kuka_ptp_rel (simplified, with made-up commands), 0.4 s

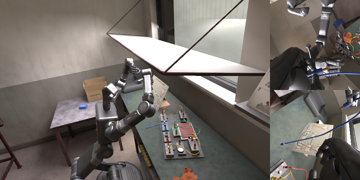R joints 134 19 -72 76 115 -81 -26, 474 29 388, 35 0 -94, 1 100 0, 19, tips 17 23 106, 17 71 108, 6 44 74, -10 40 66, -21 40 59. L joints 116 50 -39 84 140 -81 -98, 426 177 501, 64 -72 -27, 74 67 0, 0, tips 18 -35 106, 19 -56 108, 7 -45 63, -10 -43 56, -22 -42 50. Torso joints 175. Base. Camera 65 -1259 1025, 18 89 -42, 96 -26 -13

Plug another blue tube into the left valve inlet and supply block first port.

R: PTP_REL {A1 -2.55, A2 5.85, A3 -0.06, A4 7.97, A5 -0.43, A6 1.62, A7 1.11}
L: PTP_REL {A1 -0.25, A2 0.16, A3 0.05, A4 0.12, A5 0.08, A6 0.03, A7 -0.12}
L: GRIP(0.0)
